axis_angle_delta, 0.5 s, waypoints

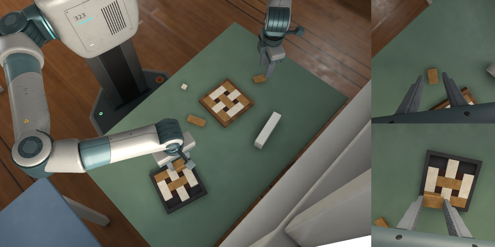R 614 -26 68, 0 0 -100, -5 -100 0, 48. L 485 448 74, 1 0 -100, 94 -34 1, 45. Base. Camera 951 -110 1096, -40 16 -90, 54 84 -8

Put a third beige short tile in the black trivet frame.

right position: 8.9 -8.2 -1.7; rotation: -0.06 -0.16 -0.99 2.9; gripper: 4.2
left position: 0.0 0.0 0.0
base: 0.0 0.0 0.0
